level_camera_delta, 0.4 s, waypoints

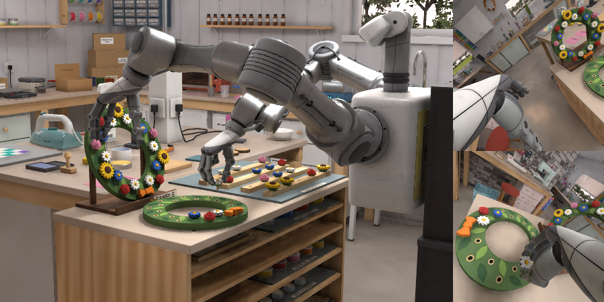R -24 473 2036, 0 100 1, -92 1 -39, 23, tips 15 30 134, 27 69 136, 7 69 135, -11 46 60. L -240 270 1594, 0 100 0, 84 0 -54, 104, tips 9 10 133, 25 -112 135, 6 -113 135, -11 -113 131. Base. Camera 1421, 0 19 98, 100 -1 0

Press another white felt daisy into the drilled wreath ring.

R499503497499500500485t502524492i496484495m500489496r500500500 L501499501 B500500500
